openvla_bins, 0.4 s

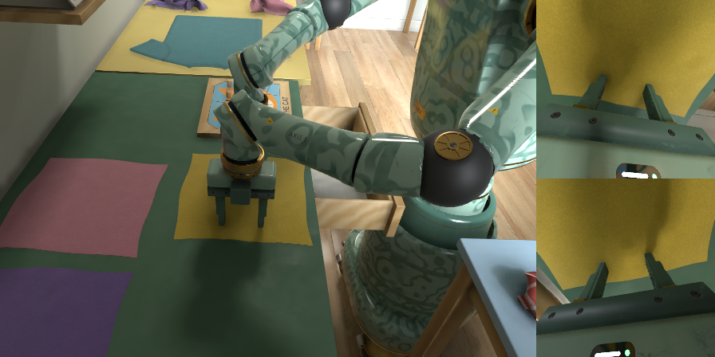R -44 -41 868, -6 76 65, -100 -7 -1, 60. L -49 74 734, -5 76 64, 100 5 2, 60. Base. Camera 1307, 5 -76 -65

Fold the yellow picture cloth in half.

128 129 129 128 128 128 139 128 130 130 128 128 128 139 128 128 128
